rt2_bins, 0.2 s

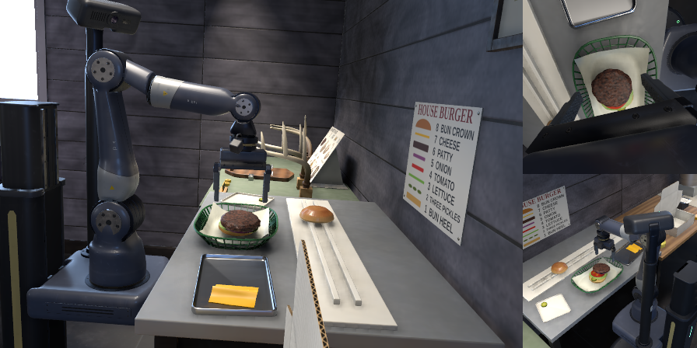R 375 -16 121, 0 -1 -100, -99 -16 0, 110. Base. Camera 444 -1068 391, -2 98 -19, 100 3 6

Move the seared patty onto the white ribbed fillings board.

0 128 148 124 129 129 107 0 128 128 128
